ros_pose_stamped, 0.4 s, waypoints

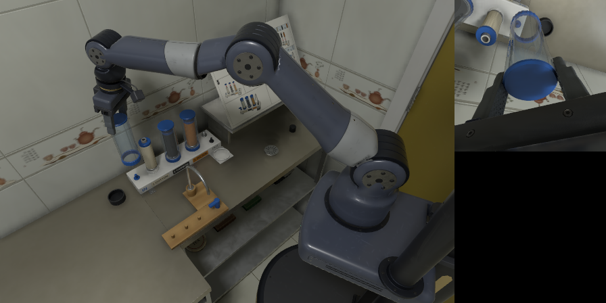R 721 132 1104, 20 5 -98, -24 97 0, 57. Base. Camera 141 544 1614, 35 -62 -71, -89 -46 -3
pose: {position: {x: 0.7214, y: 0.1316, z: 1.1043}, orientation: {x: -0.120, y: 0.987, z: 0.015, w: 0.103}}
gripper: {position: 0.0571}
base: {forward: 0.0000, left: 0.0000, turn_left: 0.000}

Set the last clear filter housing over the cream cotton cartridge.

pose: {position: {x: 0.7339, y: 0.0626, z: 1.1368}, orientation: {x: -0.277, y: 0.955, z: 0.027, w: 0.098}}
gripper: {position: 0.0442}
